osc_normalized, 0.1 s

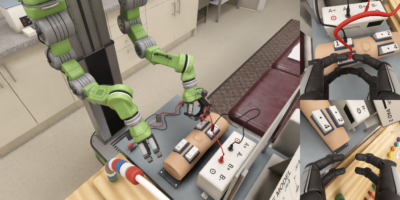R 578 -195 899, 57 1 -82, 71 -50 49, 22, tips 18 -19 131, 18 19 131, -18 19 131, -18 -19 131. L 587 80 869, 53 -17 -83, -26 -97 3, 7, tips 18 11 131, 18 -11 131, -18 -7 131, -18 4 131. Base. Camera 870 -447 1566, -54 47 -70, 71 70 -7

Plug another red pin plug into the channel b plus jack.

[0.000, 0.000, 0.000, 0.000, 0.000, 0.000, 0.66, 0.000, 0.000, 0.000, 0.000, 0.000, 0.000, 0.000, 0.000, 0.000, 0.000, 0.000, 0.000, 0.001, 0.000, -0.013, 0.000, 0.000, 0.000, 1.00, 0.000, 0.000, 0.000, 0.000, 0.000, 0.000, 0.000, 0.000, 0.000, 0.000, 0.000, 0.000, 0.000, 0.000, 0.000]
